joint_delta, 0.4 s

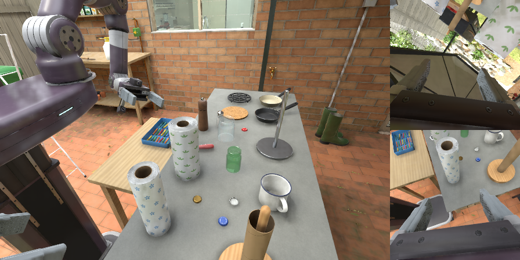R joints 28 23 25 129 73 44 -1, 325 -159 290, 16 66 -73, 98 -18 5, 94. L joints 90 40 51 111 -117 -75 4, 258 266 301, 86 -50 -7, 43 81 -41, 94. Torso joints 895. Base. Camera 595 -207 547, -29 78 -55, 95 32 -5

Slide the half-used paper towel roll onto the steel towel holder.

R496505498495500500506500 L491500500499509498499500 B499500500
